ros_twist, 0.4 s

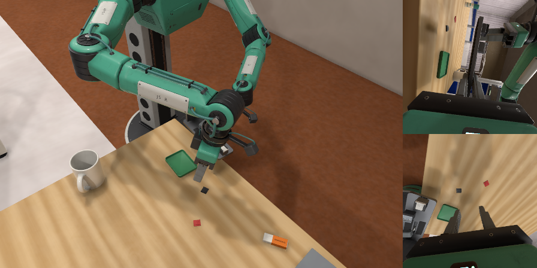R 649 -542 929, -18 -17 -97, 42 -90 8, 45. L 537 -392 902, -2 -100 -3, 0 -3 100, 11. Camera 969 -936 1573, -44 55 -71, 78 63 0

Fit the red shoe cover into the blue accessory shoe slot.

right_twist: {linear: {x: 0.066, y: -0.109, z: -0.073}, angular: {x: -0.03, y: 0.30, z: 0.58}}
right_gripper: {position: 0.037}
left_twist: {linear: {x: 0.000, y: 0.000, z: 0.000}, angular: {x: 0.00, y: 0.00, z: 0.00}}
left_gripper: {position: 0.000}
